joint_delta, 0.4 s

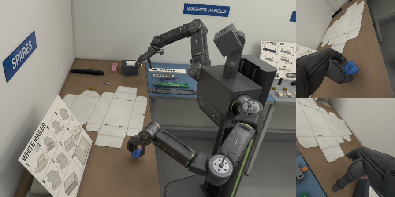R joints 34 134 -81 94 -5 40 100, 215 -645 938, 0 0 -100, 100 0 0, 81, tips 13 -10 103, 18 89 104, 3 90 105, -11 90 102, -24 88 86. L joints 63 34 -65 98 80 -69 -19, 508 40 853, -1 4 -100, -25 97 4, 31, tips 13 -17 104, 18 -61 105, 3 -60 105, -11 -59 102, -24 -57 92. Torso joints 636. Base. Camera 894 913 1709, -37 -78 -51, -92 38 8

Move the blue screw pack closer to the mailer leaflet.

R500499500499500500500500 L528424500356489507479485t500488498i500506499m500503500r500501500l500500500
